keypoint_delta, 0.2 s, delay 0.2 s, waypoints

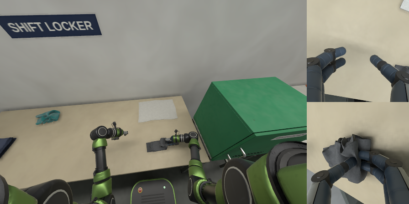R 115 906 333, -60 80 5, 79 61 -6, 2, tips 0 -10 142, 12 9 144, -12 10 145. L -256 780 340, -3 97 26, 96 -5 29, 45, tips 0 32 146, 12 -30 147, -12 -31 147. Base. Head -5 48. Camera 1732, 0 74 67, 100 0 0

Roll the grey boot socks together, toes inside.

R474478502548534495545521495t500519490i500486494m500484493 L499500501505501500496501497t500500500i500501500m500501500 B500500500 E501500
